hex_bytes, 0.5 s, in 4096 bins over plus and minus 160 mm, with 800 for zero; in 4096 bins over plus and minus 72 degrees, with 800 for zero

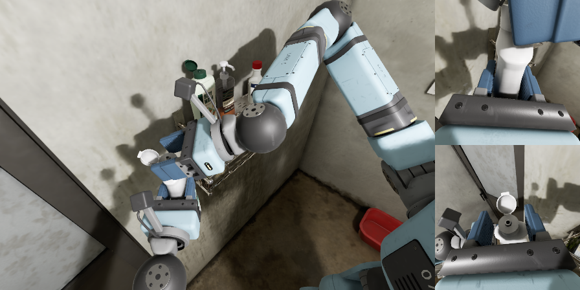R -111 255 239, -94 34 2, 2 0 100, 55. L -107 342 240, 2 0 100, 100 0 -2, 39. Camera 1867, -5 69 72, 100 8 0

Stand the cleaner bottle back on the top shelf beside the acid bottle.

7F9805803800800800FFF800800800800800800B01
